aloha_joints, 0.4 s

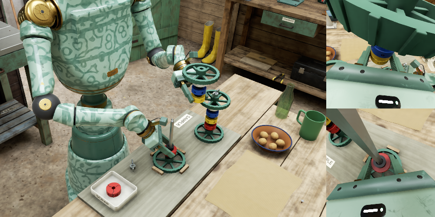R joints 39 28 -63 86 48 -45 22, 529 -63 80, 51 47 -72, 68 -73 1, 50. L joints 22 6 -28 111 23 -66 28, 558 44 283, 84 -38 -38, -42 -91 -1, 51. Torso joints 414. Base. Camera 1066 -804 939, -50 64 -59, 76 64 5
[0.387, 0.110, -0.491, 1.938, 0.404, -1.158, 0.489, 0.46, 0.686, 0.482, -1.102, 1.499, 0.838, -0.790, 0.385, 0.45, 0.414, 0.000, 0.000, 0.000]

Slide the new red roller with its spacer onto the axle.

[0.386, 0.111, -0.490, 1.943, 0.403, -1.156, 0.489, 0.37, 0.685, 0.474, -1.113, 1.466, 0.848, -0.756, 0.353, 0.60, 0.415, 0.000, 0.000, 0.000]
